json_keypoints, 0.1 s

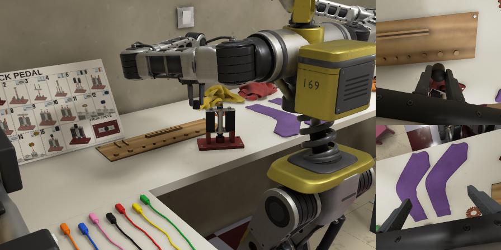R 299 -291 1052, 0 0 -100, 0 100 0, 110. L 431 62 944, 1 0 -100, -32 -95 0, 26. Base. Camera -619 805 1347, 78 -52 -36, -57 -82 -3
{"right": {"points": [299.5, -291.0, 1172.3, 299.4, -356.0, 1052.3, 299.4, -226.0, 1052.4]}, "left": {"points": [429.9, 62.0, 1063.6, 423.5, 39.9, 943.6, 438.1, 83.4, 943.6]}, "base": [0.0, 0.0, 0.000]}

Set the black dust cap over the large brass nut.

{"right": {"points": [299.5, -291.1, 1172.3, 299.5, -356.0, 1052.3, 299.5, -226.0, 1052.3]}, "left": {"points": [383.9, 59.2, 1096.3, 380.7, 49.6, 976.3, 387.1, 68.8, 976.3]}, "base": [0.1, 0.0, 0.000]}
